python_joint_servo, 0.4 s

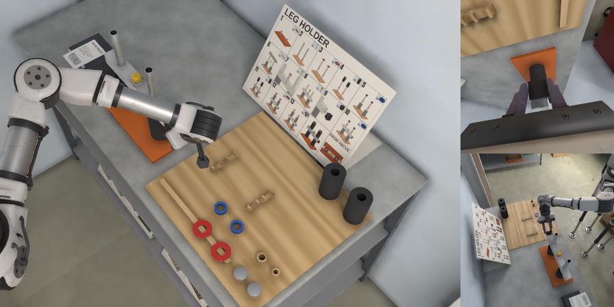R joints -45 110 108 102 97 97 40, 757 110 926, 4 61 -79, -100 7 0, 37. Torso joints 627. Camera 324 -583 2039, 37 41 -83, 74 -67 0
arm.servo_j([-0.780, 1.927, 1.888, 1.779, 1.702, 1.699, 0.703])
arm.gripper.move(0.037)
torso.move(0.627)

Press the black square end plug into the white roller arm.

arm.servo_j([-0.779, 1.924, 1.892, 1.781, 1.715, 1.709, 0.703])
arm.gripper.move(0.026)
